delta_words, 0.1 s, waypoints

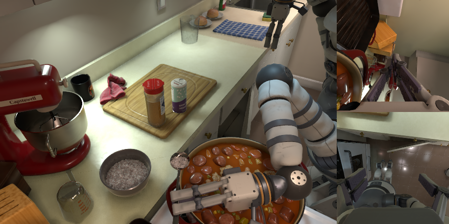R 395 439 930, 0 100 0, 49 0 87, 120. L 2 464 265, -99 9 -12, -6 -98 -21, 2. Camera 687, -3 64 76, 100 5 0

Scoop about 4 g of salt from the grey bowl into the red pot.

R right 0 tipaway 0 L right 67 up 17 away 8 tipnear 17 cw 16 tipright 12 close 2
